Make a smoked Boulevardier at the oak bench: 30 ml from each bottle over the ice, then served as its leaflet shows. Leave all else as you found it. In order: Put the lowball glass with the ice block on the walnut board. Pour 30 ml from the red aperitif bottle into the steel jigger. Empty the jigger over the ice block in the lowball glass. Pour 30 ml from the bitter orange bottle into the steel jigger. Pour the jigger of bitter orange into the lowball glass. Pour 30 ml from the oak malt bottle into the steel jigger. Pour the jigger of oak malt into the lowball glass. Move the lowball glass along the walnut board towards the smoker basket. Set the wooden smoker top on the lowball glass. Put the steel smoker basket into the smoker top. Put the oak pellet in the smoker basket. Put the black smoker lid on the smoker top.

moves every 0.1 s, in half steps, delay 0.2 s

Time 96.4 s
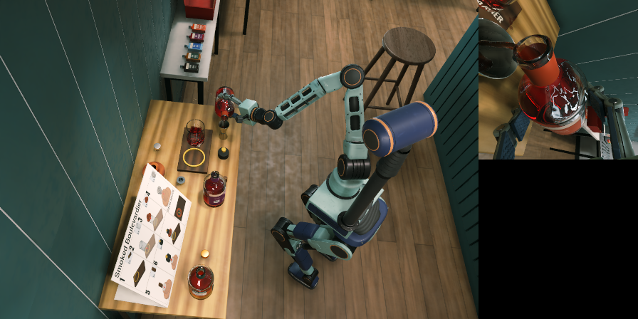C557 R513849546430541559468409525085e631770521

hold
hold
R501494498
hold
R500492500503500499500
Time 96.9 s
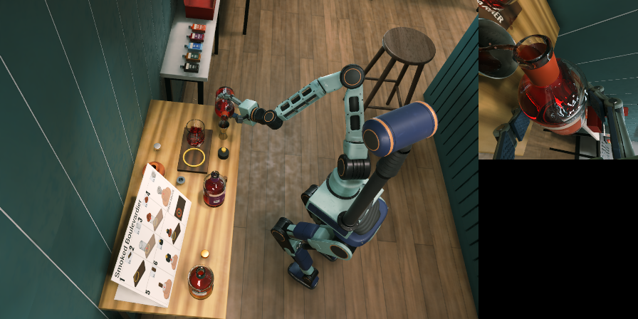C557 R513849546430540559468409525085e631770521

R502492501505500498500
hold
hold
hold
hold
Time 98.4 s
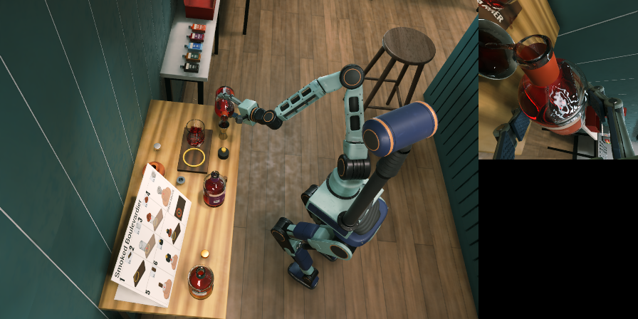C557 R513848546430540560467409524085e631769520

hold
R504500497495502506500
R506506496487506512500
R508506497487510513500
R505502494489508512500
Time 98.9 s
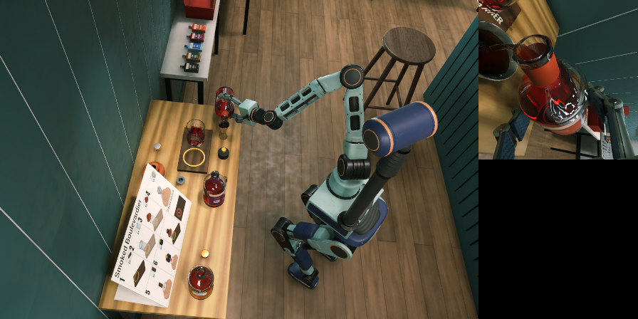C557 R513849545430541559470409528085e631770521

R503498495494504508500
hold
hold
R503494499
hold
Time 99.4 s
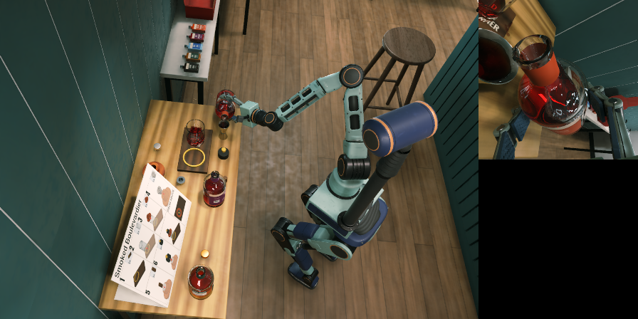C557 R514850545430541559478410537085e632773524

hold
hold
hold
hold
hold
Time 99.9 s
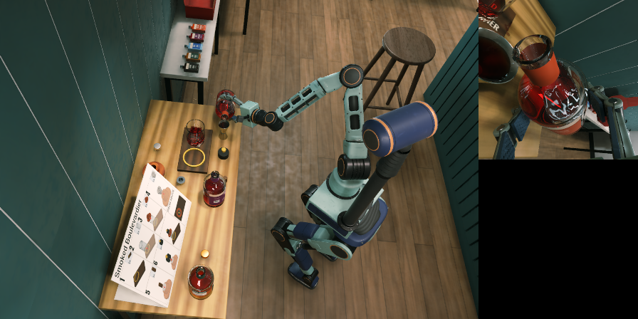C557 R514850545430541559478410536085e632773524

hold
R499476497499502502500
R497458496496504504500e512484486
R488444494489508508500
R479442494482512509500
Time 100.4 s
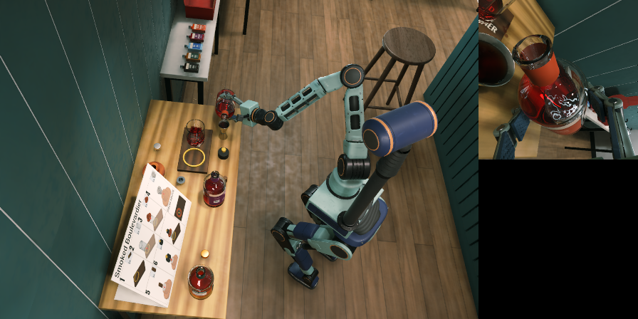C557 R513849545431541559478410538085e632772523

R460440486477512511500
R451444482475514514500
R441454479474516516500
R437464479474516516500
R429470477473514513500e443528511
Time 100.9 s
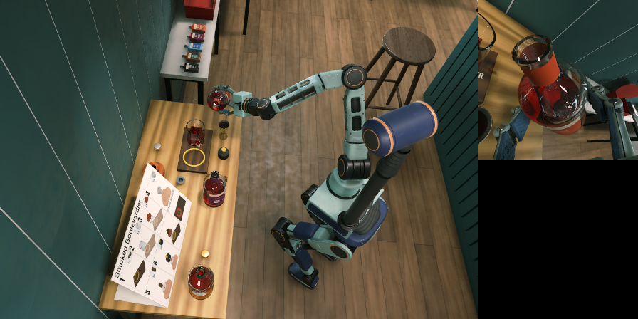C557 R503834542434549557493420560085e631767518

R427476476473514513500e436534510
R421482474472514515500e431534503
R421486475474516516500
R421488475474516516500
R419492474472514515500
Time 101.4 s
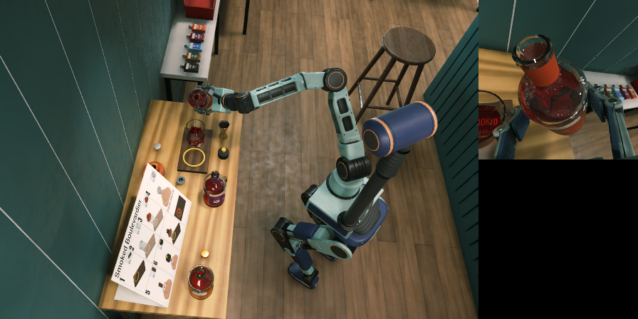C557 R483830536436557552512440579085e614775520

R422496476472514515500
R425502480472516515500
R429508480472516515500
R433516482472516515500
R442524486475514514500
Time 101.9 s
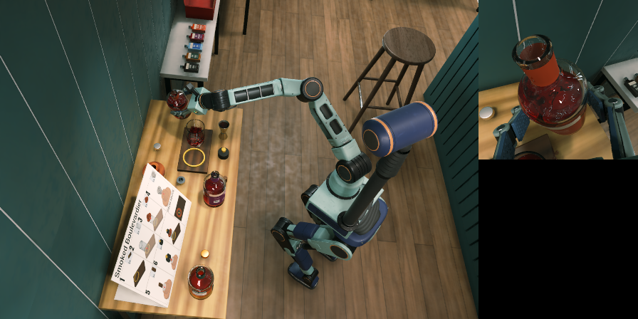C557 R461832530437564544531468590085e593786516

R449532490475514514500
R461536493478514513500
R473532495483510512500
R487524498489506508500
R496518503494504504500
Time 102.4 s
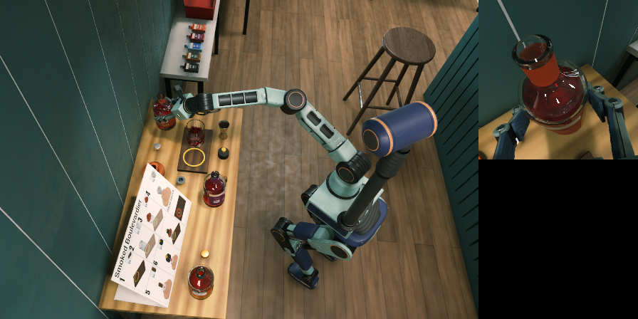C557 R446843527435567537545494589085e579799511

R500514500
R501512498
R503506499
R503496499499500502500
hold
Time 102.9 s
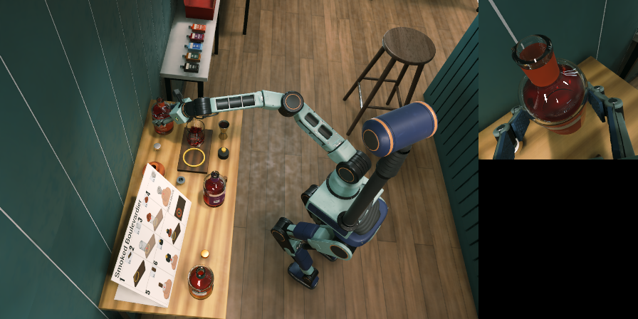C557 R444850527435567536547499588085e577803511

R503492499
hold
hold
hold
R504490500
